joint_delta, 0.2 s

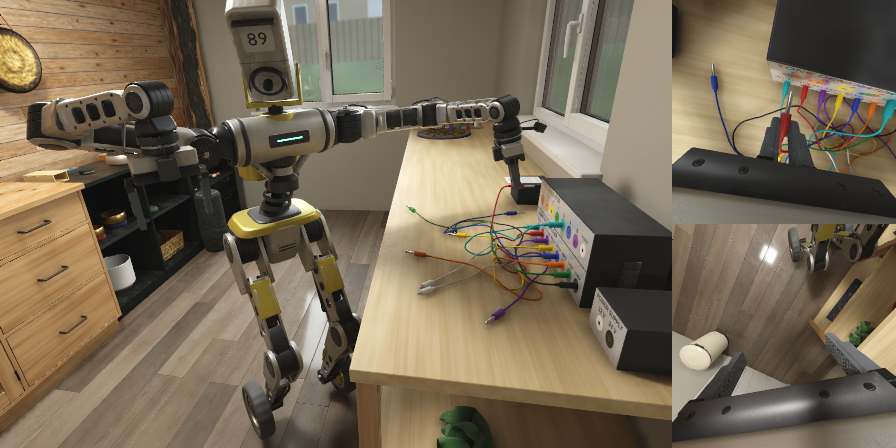R joints -6 108 26 121 -65 97 -142, 314 -344 260, 0 0 -100, 0 100 0, 110. L joints 91 81 -83 90 79 -89 -126, 437 524 166, 17 17 -97, 71 -70 0, 12. Torso joints 354. Base. Camera 1064 -433 507, -80 47 -38, 53 85 -6

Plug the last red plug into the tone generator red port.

R499501500500500499500500 L483496493488497524497488 B500500500
